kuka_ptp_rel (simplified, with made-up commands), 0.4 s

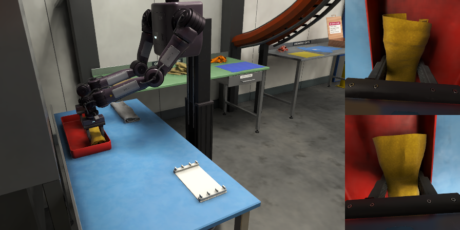R joints 18 -1 0 63 4 -82 87, 533 -224 25, -2 0 -100, -100 2 2, 57. L joints 32 -11 -24 40 -17 -74 131, 537 0 23, -3 0 -100, 100 -2 -3, 58. Torso joints 890. Base. Camera 743 1330 677, -41 -82 -39, -89 46 -3

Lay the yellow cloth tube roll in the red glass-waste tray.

R: PTP_REL {A1 0.13, A2 -0.03, A3 0.15, A4 -0.37, A5 -0.05, A6 -0.14, A7 -0.07}
R: GRIP(56.1)
L: PTP_REL {A1 -0.14, A2 0.01, A3 -0.14, A4 -0.02, A5 0.13, A6 0.18, A7 -0.02}
L: GRIP(56.8)
